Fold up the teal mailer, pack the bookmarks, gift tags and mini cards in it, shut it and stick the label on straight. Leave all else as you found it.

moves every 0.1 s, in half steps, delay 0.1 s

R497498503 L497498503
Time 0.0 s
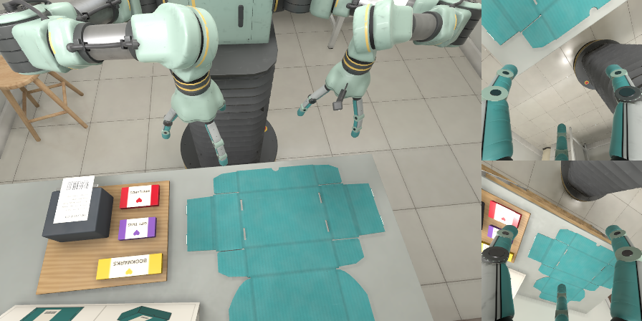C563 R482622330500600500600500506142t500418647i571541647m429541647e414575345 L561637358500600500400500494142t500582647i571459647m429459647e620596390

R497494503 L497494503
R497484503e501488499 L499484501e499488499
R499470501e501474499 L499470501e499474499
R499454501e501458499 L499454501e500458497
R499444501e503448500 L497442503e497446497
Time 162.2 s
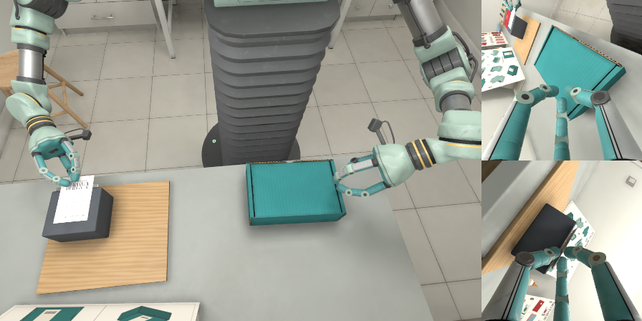C563 R397652314558521421513402483006t500489646i510506646m491506647e379597415 L560642311424565492524538589012t500514647i512493646m488493647e630619379

Rt500501500i496497500m501500500
Rm501499499
Rt500504498i495497497m505497497
Rt500508496i492495494m510494494
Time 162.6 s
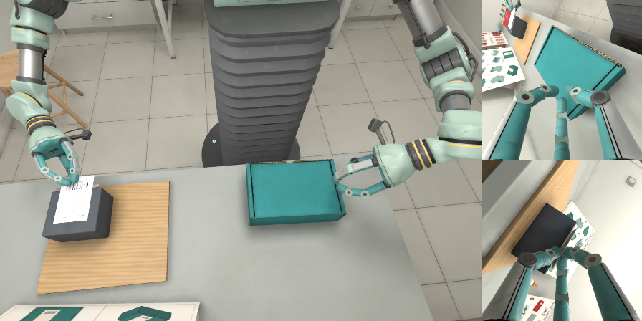C563 R397652314558521421513402483002t500490647i507504648m492505647e379597415 L560642311424565492524538589012t500514647i512493646m488493647e630619379

Rt500510495i489494492m512493493
hold
hold
hold
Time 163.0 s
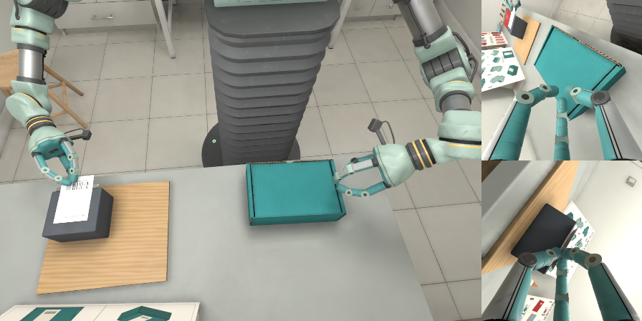C563 R397652314558521421513402483000t500491647i506504646m494504646e379597415 L560642310424565492524538589012t500514647i512493646m488493647e630619379

hold
R504496504
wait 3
R504482504
R504464504
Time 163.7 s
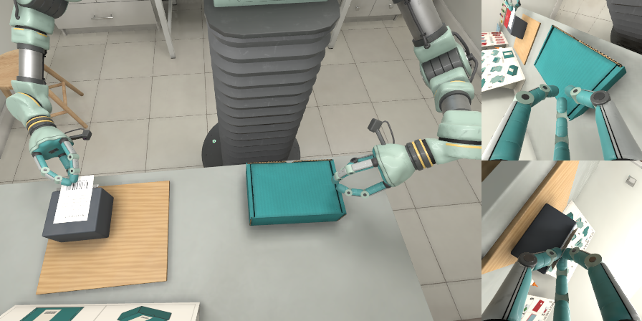C563 R397652314558521421513402483000t500491646i506504646m494504646e379597415 L560642310424565492524538589012t500514647i512493646m488493647e630619379

R502430504
R506404505
R545414501
R595446498501500501500i490494494
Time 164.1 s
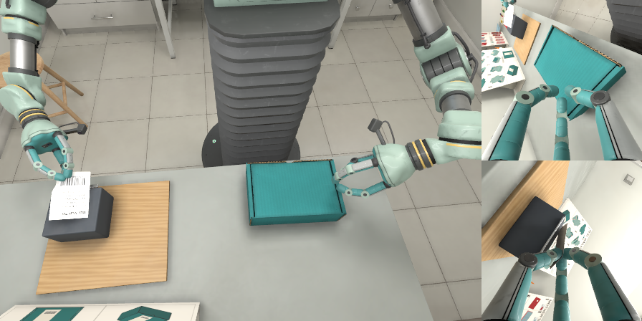C563 R397643314557521421513402483000t500492646i506504646m494503646e376589417 L560642311424565492524538589012t500514647i512493646m488493647e630619379

R630474495
R641484495503500500500
R644488497504500501500
R644490497504502501500
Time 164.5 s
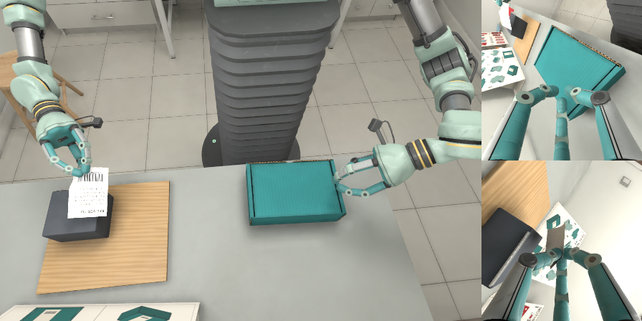C563 R415637313557523421513403482000t500492646i506504646m494503646e376587420 L560642311424565492524538589012t500514647i512493646m488493647e630619379

R644490497503502503500
R644490497503502503500
R644488497503500503500
R646488496504500504500
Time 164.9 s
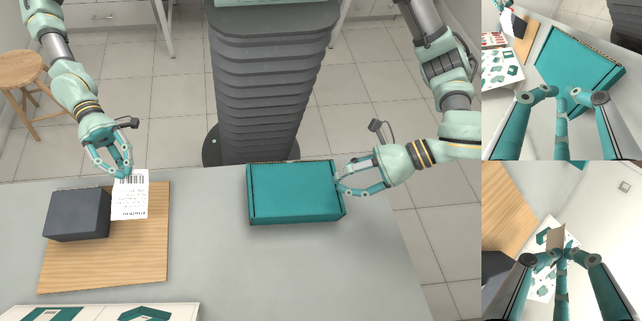C563 R439636312556525421514403480000t500492646i506503646m494503646e378596418 L560642311424565492524538589012t500514647i512493646m488493647e630619379

R646488496
R644490497504502504500
R644492497
R644490497504500504500
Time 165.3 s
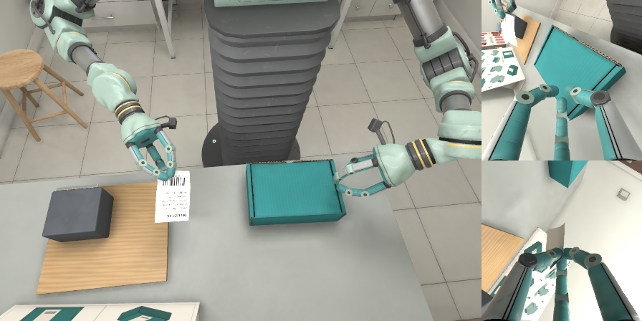C563 R464634310555527421515404477000t500492646i506503646m494503646e385610409 L560642310424565492524538589012t500514647i512493646m488493647e630619379

R644490497504500504500
R646488496 L499496501
R646490496503500503500 L480496492
R644490497503500503500e646588428 L458494480
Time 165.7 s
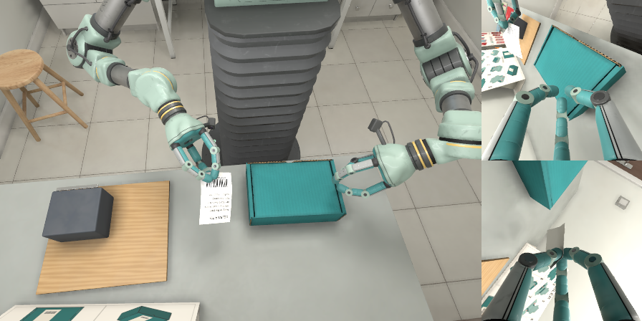C563 R488633309554530421517405475000t500492646i506503646m494503646e401629397 L560642311424565492524538589012t500514647i512493646m488493647e630619379

R641496513504502504500e649578448 L441494470
R634504529e650572473 L438492467
R625516553504502501500e643566510 L452494478
R612524571504502501500 L474494490
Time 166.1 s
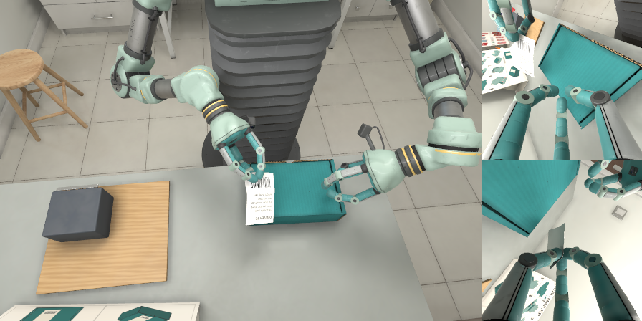C563 R513633310553532421518405473000t500492646i506503646m494503646e426644388 L552642306424565493524538589012t500514647i512493646m488493647e624620373

R577520561 L490496499
R540510537501500501500
hold
hold
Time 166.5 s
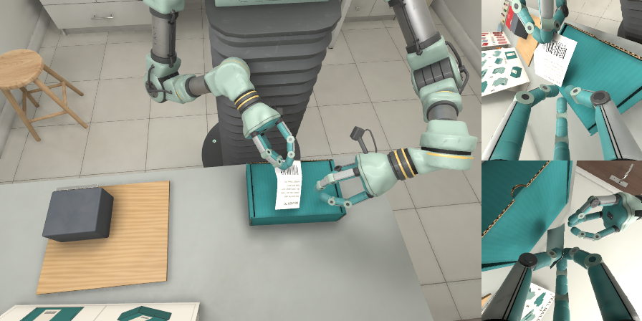C563 R528637319552534421519406472000t500492646i506503646m494503646e443652394 L549641305424565492524538589012t500514647i512493646m488493647e622620371

R497498500
hold
hold
hold
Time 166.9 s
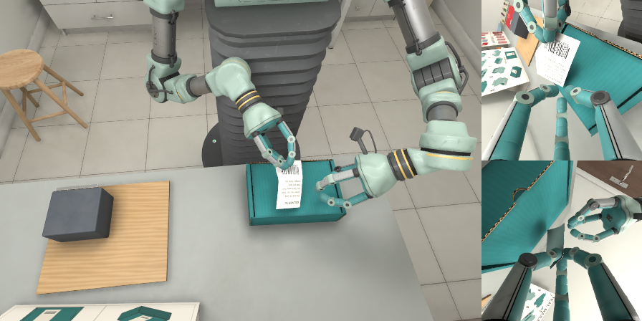C563 R528637319552534422519406471000t500492646i506503646m494503646e444652394 L549641304424565492524538589012t500514647i512493646m488493647e622620371

R497498503 L499496504
hold
hold
R497498500
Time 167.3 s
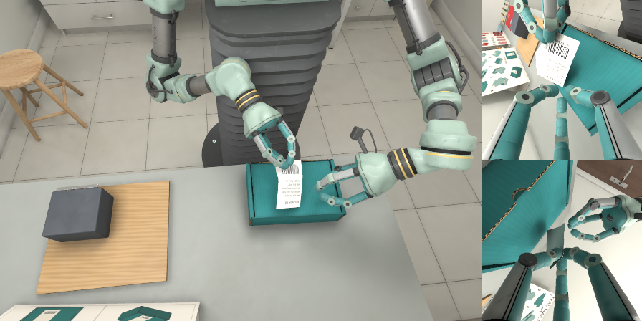C563 R528637319552534422519406471000t500492646i506503646m494503646e443652394 L549641305424565492524538589012t500514647i512493646m488493647e622620371

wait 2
R500516503497500497500
R500534506494500497500 L493498502
R500546511493498496500 L459504497
R498542514493498496500 L422512493
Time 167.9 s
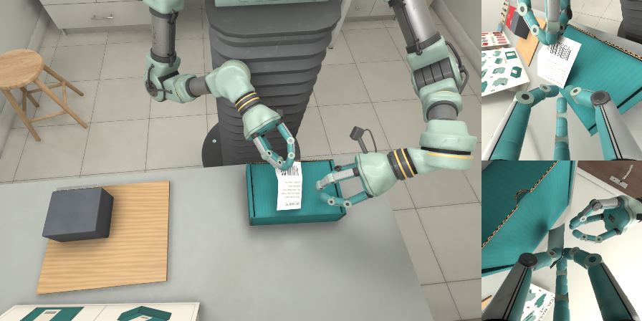C563 R528639319552533421518406472000t500492646i506503646m494503646e442652395 L549641305424565492524538589012t500514647i512493646m488493647e622620371

R496534516 L405530491
R496528513497500497500 L412544492
R499518510 L443546496e446532496
L472538501
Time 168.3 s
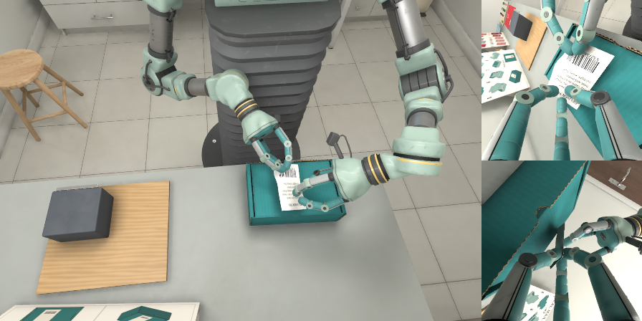C563 R528646321553530421516404475000t500492646i506503646m494503646e439652401 L536646303424565493524538589012t500514647i512493646m488493647e613624368

L493530502
R500498503 L499526501
L500528503
L500530503
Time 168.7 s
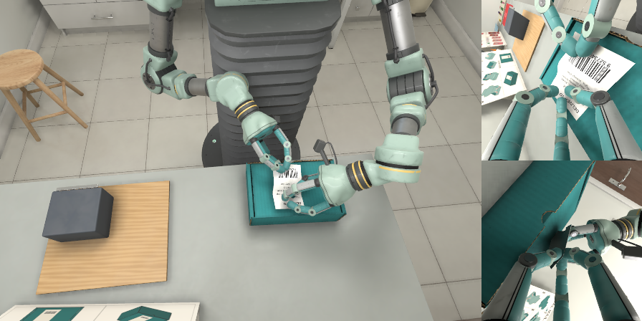C563 R528647322553529420516404476000t500492646i506504646m494503646e439652403 L532652303424564492524539589011t500513646i512493646m488493647e609627369

hold
Lt500504502
L500520500t500506503m496502501
Lt500507503
